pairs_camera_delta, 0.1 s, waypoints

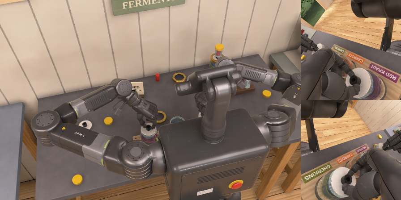R 243 56 1246, 4 68 73, -73 52 -44, 8, tips 15 31 125, 15 64 126, 7 44 64, -10 42 58, -22 41 52. L -8 111 1214, 5 67 74, -96 -18 23, 9, tips 16 -30 124, 15 -62 126, 7 -45 63, -10 -43 56, -22 -42 51. Base. Camera 1134, -5 -66 -75

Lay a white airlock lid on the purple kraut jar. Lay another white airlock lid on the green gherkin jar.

R: position x=+0 y=+0 z=+0 rotation rx=+0.5 ry=-0.1 rz=+0.0 grip=+1 thumb thumb_x=+0 thumb_y=-1 thumb_z=+0 index index_x=+0 index_y=+1 index_z=+0 middle middle_x=+0 middle_y=+0 middle_z=-1 ring ring_x=+0 ring_y=+0 ring_z=-1 little little_x=+0 little_y=+0 little_z=-1 | L: position x=+0 y=+0 z=+0 rotation rx=+0.4 ry=-0.7 rz=-0.1 grip=+1 thumb thumb_x=+0 thumb_y=+1 thumb_z=+0 index index_x=+0 index_y=-1 index_z=+0 middle middle_x=+0 middle_y=+0 middle_z=+0 ring ring_x=+0 ring_y=+0 ring_z=+0 little little_x=+1 little_y=+1 little_z=+0 | base forward=+0 left=+0 turn_left=+0.0
